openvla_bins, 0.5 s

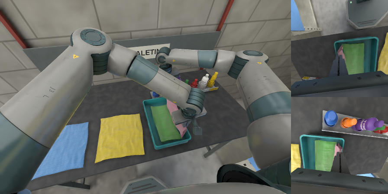R 158 -25 738, 25 71 66, 95 -31 -4, 2. L 207 144 589, 19 51 84, -95 31 3, 2. Base. Head -12 48. Camera 685, 0 -67 -75

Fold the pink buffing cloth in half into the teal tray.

106 148 143 130 134 124 0 107 148 143 128 135 122 0 128 128 128 128 128
